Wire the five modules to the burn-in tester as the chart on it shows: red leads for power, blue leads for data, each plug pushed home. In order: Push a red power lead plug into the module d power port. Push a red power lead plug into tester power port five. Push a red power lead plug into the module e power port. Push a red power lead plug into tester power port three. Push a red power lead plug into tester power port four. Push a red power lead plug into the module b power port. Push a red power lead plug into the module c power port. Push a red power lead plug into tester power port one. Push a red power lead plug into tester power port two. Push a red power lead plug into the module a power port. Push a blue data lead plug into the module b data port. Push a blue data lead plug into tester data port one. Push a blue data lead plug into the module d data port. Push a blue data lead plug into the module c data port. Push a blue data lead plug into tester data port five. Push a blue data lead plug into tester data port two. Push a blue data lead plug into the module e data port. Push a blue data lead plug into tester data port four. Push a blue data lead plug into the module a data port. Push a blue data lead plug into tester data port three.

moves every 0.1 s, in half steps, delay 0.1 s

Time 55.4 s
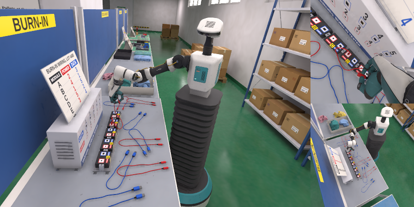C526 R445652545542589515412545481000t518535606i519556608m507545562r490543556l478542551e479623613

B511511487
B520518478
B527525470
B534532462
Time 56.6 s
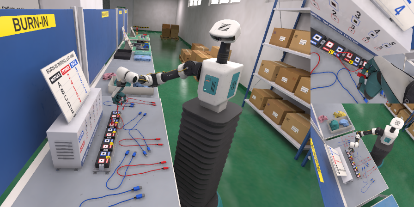C526 R451652538545589501411544511000t518535606i519556608m507545562r490543556l478542551e505623591

B542537453
B536532460
B529527468
B521520476
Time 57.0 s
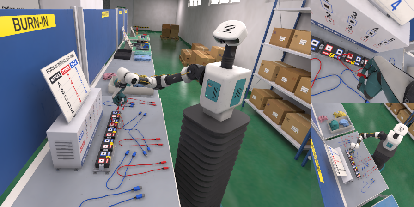C526 R452652535544589494413545523000t518535606i519556608m507545562r490543556l478542551e513623580

B513512485
B505505493
hold
hold
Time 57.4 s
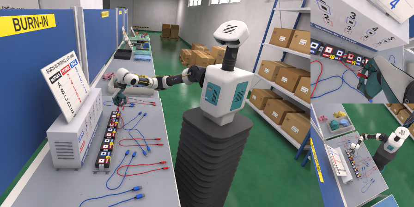C526 R452652534544589492415545527000t518535606i519556608m507545562r490543556l478542551e516622577

hold
hold
hold
hold
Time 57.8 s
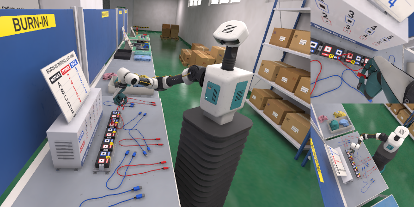C526 R453652534544589492415545527000t518535606i519556608m507545562r490543556l478542551e516623576

hold
hold
R498496499500506504500
R491494500500514509500
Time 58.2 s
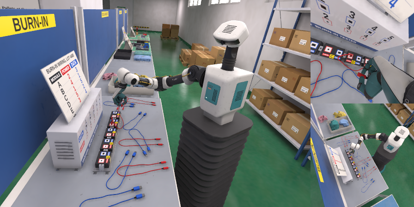C526 R453652534544589492415545527000t518535606i519556608m507545562r490543556l478542551e516623576

R477486504500528516500
R467482510501538523500
R457478520502550530500
R452478529502556533500
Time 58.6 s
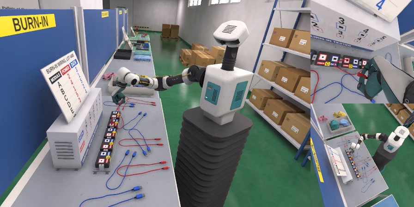C526 R447650535530594485417534544000t518535606i519556608m507545562r490543556l478542551e516623577

R451484535501560535500
R455494537500560537500t501508496i502492495
R458510539500560537500t501510495i502490494
R463524539503560536500t501512494i502489493
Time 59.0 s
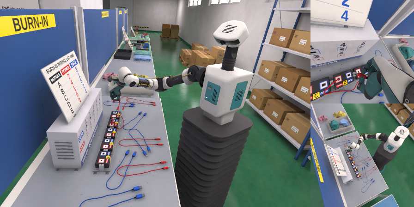C526 R437648541504598479432518571000t518535606i519556608m507545562r490543556l478542551e517625576

R466542534503560536500t502514493i503487492
R469552528501558535500t502515492i503486491
R469562524502554533500t502517490i502484489
R470564518502550530500
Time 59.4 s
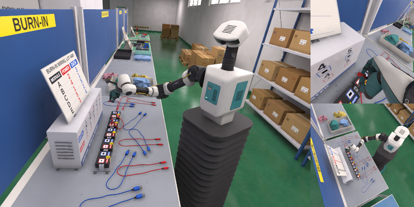C526 R428656549469594485468504595000t518536606i519556608m507545562r490543556l478542551e520639563

R468560508502542526500
R470548502501530519500
R472532496501516510500
R479518497
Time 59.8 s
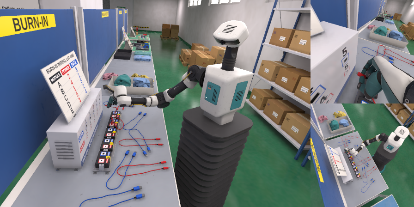C526 R421667552454589495491501600000t518536606i519556608m507545562r490543556l478542551e521645553

R488506498501502503500t502515492i503486491
Rt501510495i502490494r500500499
Rt501507497i502493496l500500499
hold
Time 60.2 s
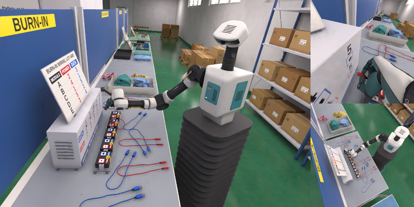C526 R418669552452587497494500600000t518536606i519556608m507545562r490543556l478542551e519646548

hold
Rt500507496l501500500
hold
R498498499501500494500
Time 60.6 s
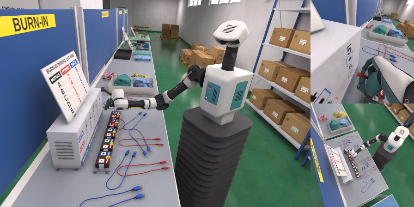C526 R418669552452587497494500600000t518535606i520556608m507545562r490543555l478542550e519646548

R491498500501500482500
R488498498501500478500
hold
R501496498501500494500
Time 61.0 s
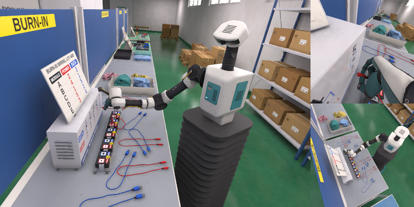C526 R416670551461592497494500600000t517535606i520556608m507545562r490543555l478542550e514644543

hold
hold
R503496499
hold
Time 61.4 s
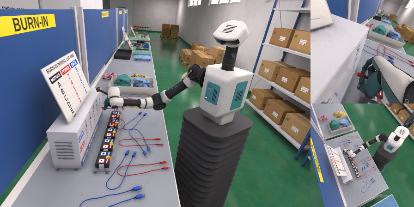C526 R417670551463593498494500600000t517535606i520556608m507545562r490543555l478542550e514643543

hold
R503498499499510506500
R504500497500518509500t502508496i500493496l500500501
R501500498501516507500
